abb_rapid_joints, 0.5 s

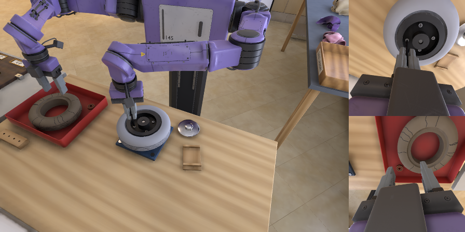R joints 124 87 60 112 -50 -113 62, 430 -420 171, 0 0 -100, 0 -100 0, 56. L joints 94 -2 87 74 -51 -106 -53, 471 -111 151, 0 0 -100, -31 95 0, 8. Torso joints 714. Base. Camera 888 120 637, -67 -13 -73, -21 98 2
T_ROB_R: MoveAbsJ [124.0,86.5,59.9,111.9,-49.5,-113.4,62.1], vmax, fine, tool0;
T_ROB_R: g_MoveTo 56.5;
T_ROB_L: MoveAbsJ [94.3,-2.2,86.6,73.5,-51.2,-106.3,-52.7], vmax, fine, tool0;
T_ROB_L: g_MoveTo 8.1;
Set_torso [714.0];
Set_base [0.0,0.0,0.0];

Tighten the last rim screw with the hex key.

T_ROB_R: MoveAbsJ [124.2,86.5,60.0,111.9,-49.3,-113.7,62.3], vmax, fine, tool0;
T_ROB_L: MoveAbsJ [106.6,-3.1,73.1,75.8,-41.5,-92.2,19.0], vmax, fine, tool0;
T_ROB_L: g_MoveTo 0.0;
Set_torso [712.4];
